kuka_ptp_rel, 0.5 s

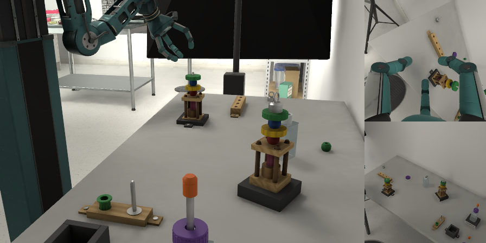R joints -64 0 127 3 -90 110, 313 308 179, 64 3 -76, 43 -84 32, 64, tips 0 -41 152, 35 20 153, -35 20 152. Torso joints 756. Base. Camera 730 -921 372, -30 89 -33, 95 32 -1

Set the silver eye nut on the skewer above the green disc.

PTP_REL {A1 1.38, A2 0.29, A3 -0.62, A4 1.06, A5 0.11, A6 -0.94}
GRIP(64.3)
SET_base({forward 32.0, left 0.5, turn_left 0.90})
